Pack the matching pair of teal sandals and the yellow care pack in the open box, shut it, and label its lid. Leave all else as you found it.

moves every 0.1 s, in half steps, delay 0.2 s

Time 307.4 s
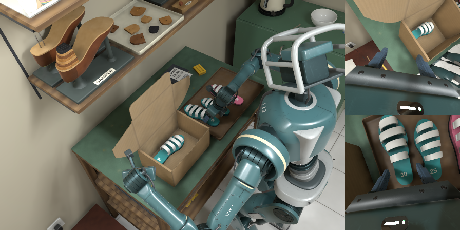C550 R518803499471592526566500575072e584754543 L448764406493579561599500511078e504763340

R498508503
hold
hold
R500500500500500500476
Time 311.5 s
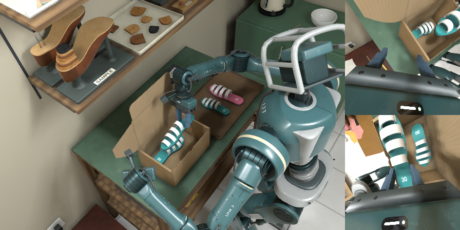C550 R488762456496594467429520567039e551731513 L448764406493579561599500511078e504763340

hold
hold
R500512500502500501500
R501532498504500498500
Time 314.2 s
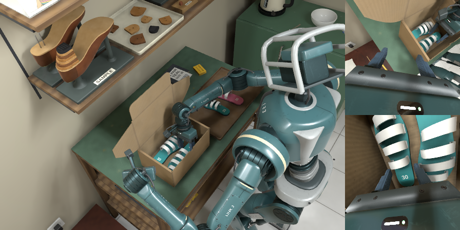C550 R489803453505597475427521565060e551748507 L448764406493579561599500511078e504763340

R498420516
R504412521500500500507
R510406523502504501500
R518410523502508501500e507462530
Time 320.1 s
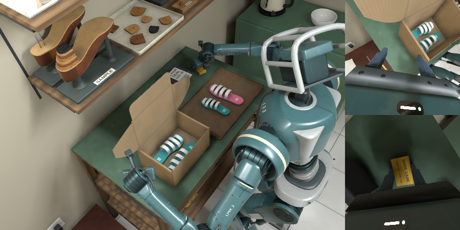C550 R511805590480590537588500548044e596747551 L448764406493579561599500511078e504763340

R531442441500472500500
R527448423500466500500
R521454411498464499500
R512460404498464499500
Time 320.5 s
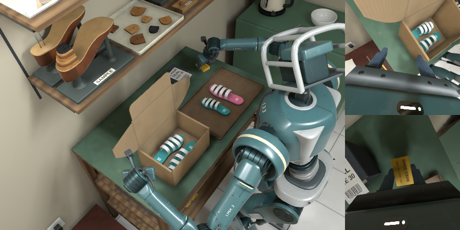C550 R517793580473590534578500562044e608743555 L448764406493579561599500511078e504763340

R504464401500464500500
R499466397500464500500
R498468396498462499500
R492472397498462499500
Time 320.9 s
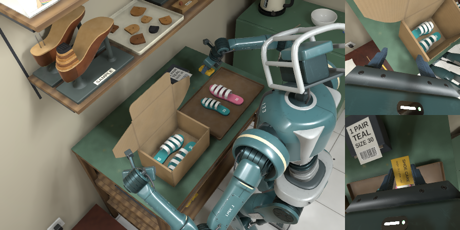C550 R519783557465590525557500582044e612741556 L448764406493579561599500511078e504763340

R488474396500464500500e476488499
R486476392500464500500
R484476394498462499500
R483478392498462499500
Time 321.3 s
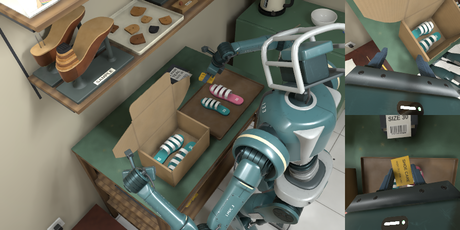C550 R517778538460590516536499593044e607739556 L448764406493579561599500511078e504763340

R480478393499462502500
R477478393499462502500
R474480394500462500500
R473482392500462500500
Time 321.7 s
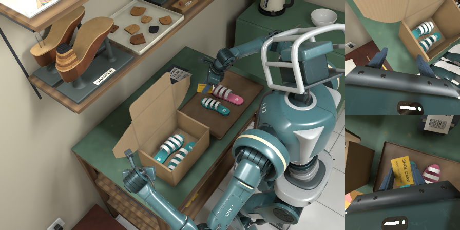C550 R512773512457590503505500600044e596739553 L448764406493579561599500511078e504763340

R472484394498462499500
R470484396497462500500
R466484398499464502500
R464486398499464502500
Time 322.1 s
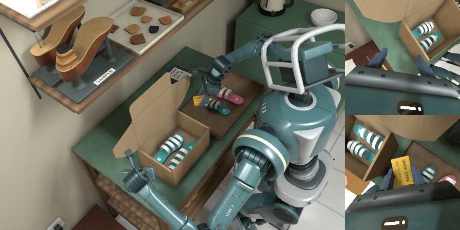C550 R505769489459591491478500597044e581738546 L448764406493579561599500511078e504763340

R461488399500462500500
R457490401500462500500
R450492403499462502500
R444496411499464502500
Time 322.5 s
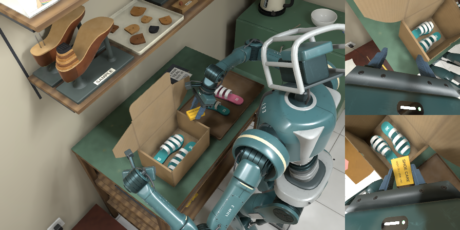C550 R497767468463591480452500588044e566736534 L448764406493579561599500511078e504763340

R439500422499464502500
R433504440499466502500
R430508460499470502500
R442510481499476502500
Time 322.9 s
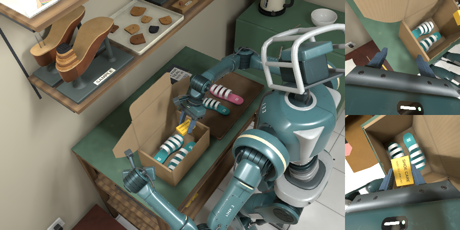C550 R484767451470591471430500572044e554734519 L448764406493579561599500511078e504763340

R459508495499484502500
R479504502
hold
hold
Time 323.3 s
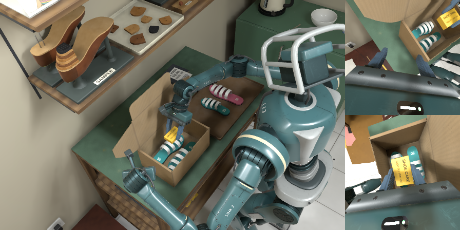C550 R475768448474591467422500562044e550734510 L448764406493579561599500511078e504763340

hold
R499514502
R499530502
R499552502
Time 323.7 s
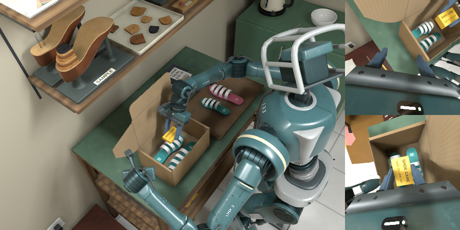C550 R475769449473590467422500563044e550735510 L448764406493579561599500511078e504763340

R498568499
R498574499
R497570500
R499560502
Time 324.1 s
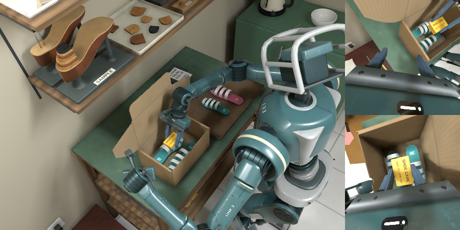C550 R474782449473590467422500563044e551741510 L448764406493579561599500511078e504763340

R500552500
R500540500
R500530500
R500518500
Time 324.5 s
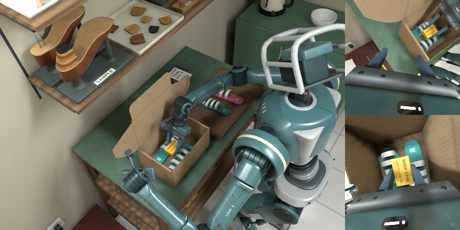C550 R474794449473590467422500563044e552747509 L448764406493579561599500511078e504763340

R500512500500500500514
hold
hold
hold
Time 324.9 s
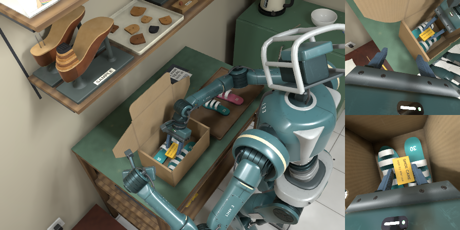C550 R474796449473590467422500562058e552748509 L448764406493579561599500511078e504763340

hold
R502502501
hold
hold
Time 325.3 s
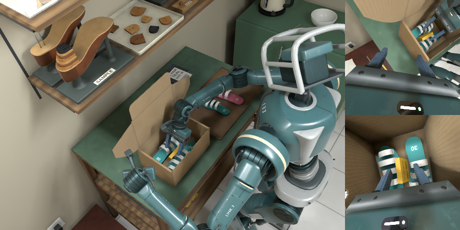C550 R474796449473590467422500562058e552748509 L448764406493579561599500511078e504763340

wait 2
R500490500
R500478500
R500456503
R504438505
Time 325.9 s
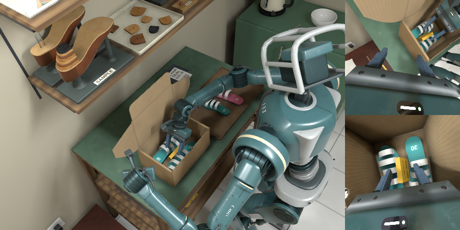C550 R474794449473590467422500563058e552747510 L448764406493579561599500511078e504763340

R510424513
R520420520501500498503
R532420531500502500500
R542428541500506500500
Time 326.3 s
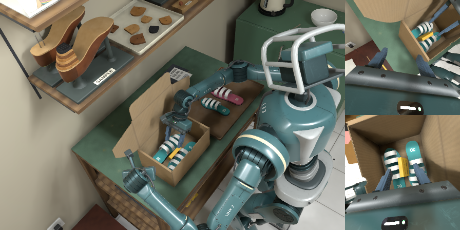C550 R478777452473591467422500563061e552740514 L448764406493579561599500511078e504763340

R548442553500508500500
R551452563500510500500
R553462572501510498500
R554466578501510498500
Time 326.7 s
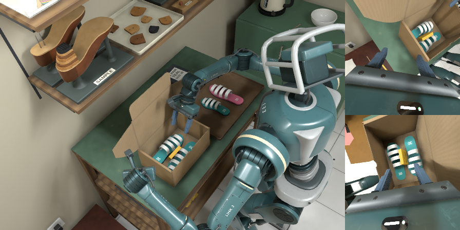C550 R488765464470590469427499568061e559735527 L448764406493579561599500511078e504763340

R553470579501510498500
R552470581500510500500
R552474581498510499500
R551476583500510500500
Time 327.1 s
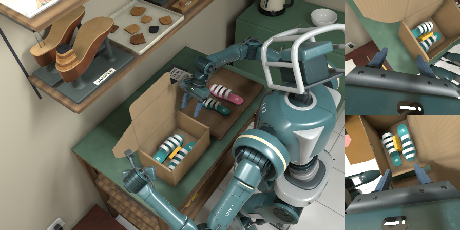C550 R498759478469590471431499573061e571733540 L448764406493579561599500511078e504763340

R549478584501510498500
R548478586501510498500
R542480584501508498500
R536484579500508500500
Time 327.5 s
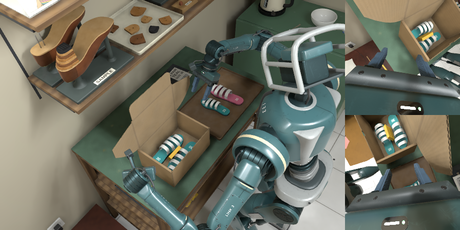C550 R509754496467591474437500578061e586732550 L448764406493579561599500511078e504763340

R525490564500506500500
R515494541501504498500
R506496519
R501498506500502500500
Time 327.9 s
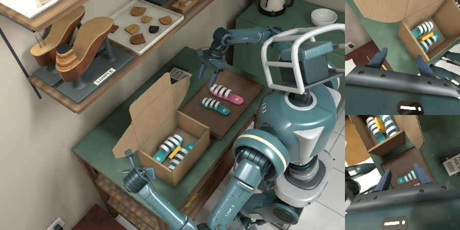C550 R515752510466591475440500580061e596731554 L448764406493579561599500511078e504763340

hold
hold
B499501500
B496505500
B492511500
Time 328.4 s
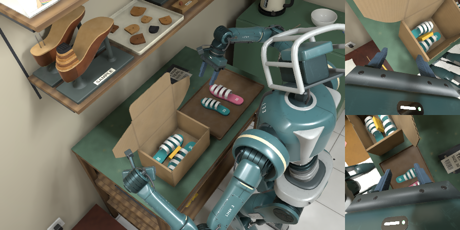C550 R515751510465591475441500581061e597731554 L448764406493579561599500511078e504763340

B489518500
B485524500
R498500499 B482528500
B480531500
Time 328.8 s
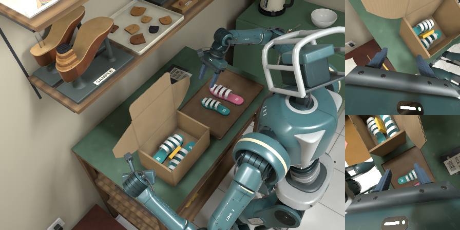C550 R514751504465590475441500581061e596731546 L447764400493579561599500511078e503763332

B479534500
B477536499
B477537499
B477536500
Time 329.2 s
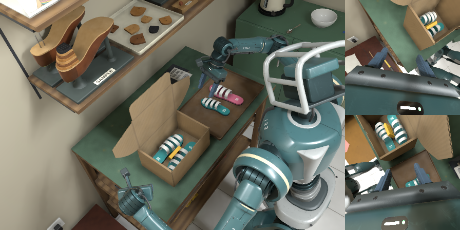C550 R512752488465591475441500581061e594731529 L445764384493579561599500511078e501763315

B478534500
B480531500
B483528500
B485524500
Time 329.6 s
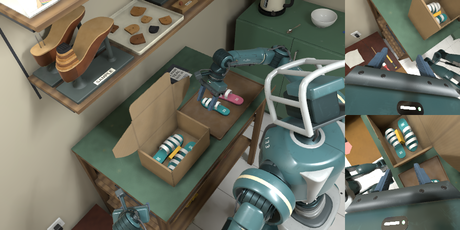C550 R511751470465591475441500581061e593731512 L443764366493579561599500511078e499763298

B488518500
B492512500
hold
hold
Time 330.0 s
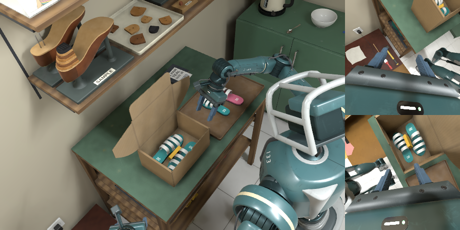C550 R509751458465591476441499581061e591731502 L442764354493579561599500511078e498763288

hold
hold
hold
hold
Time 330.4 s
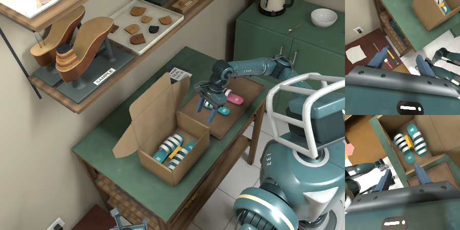C550 R509751459465591475441500581061e591731502 L442764355493579561599500511078e498763288

hold
R497492510500500500479 L496494509499502502462
R492480527502502501500 L490486523497504500500
R487466550 L483472547496508502500
